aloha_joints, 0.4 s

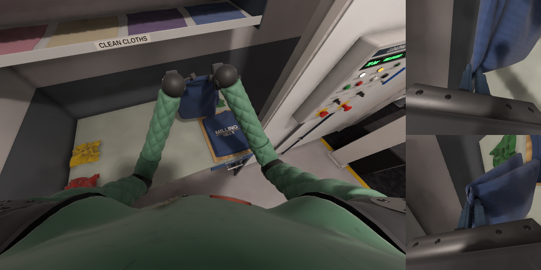R joints 25 14 -29 123 5 -87 -68, 769 -56 1212, 80 16 -58, -56 -16 -81, 7. L joints 18 9 -24 130 -16 -98 122, 713 142 1212, 79 17 -59, -57 -16 -81, 8. Torso joints 920. Base. Head 0 58. Camera 132 0 1664, 52 0 -85, 0 -100 0
[0.317, 0.157, -0.412, 2.276, -0.274, -1.711, 2.132, 0.07, 0.443, 0.238, -0.504, 2.152, 0.087, -1.515, -1.187, 0.06, 0.920, 0.000, 0.000, 0.000, -0.002, 1.013]

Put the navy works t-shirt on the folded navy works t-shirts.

[0.355, 0.108, -0.437, 2.203, -0.268, -1.656, 2.152, 0.05, 0.470, 0.279, -0.471, 2.101, 0.098, -1.483, -1.207, 0.04, 0.919, 0.000, 0.000, 0.000, -0.003, 1.010]
